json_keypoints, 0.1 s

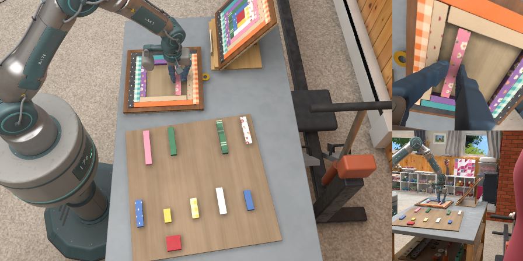R 422 367 24, -3 0 -100, -98 -21 3, 19. Base. Camera 693 -458 1163, -12 47 -88, 98 18 -4
{"arm": {"points": [425.3, 367.5, 144.0, 441.3, 371.4, 23.5, 402.8, 363.0, 24.6]}, "base": [0.0, 0.0, 0.000]}

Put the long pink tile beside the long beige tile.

{"arm": {"points": [424.7, 368.1, 144.0, 448.1, 373.1, 23.3, 395.0, 361.5, 24.8]}}
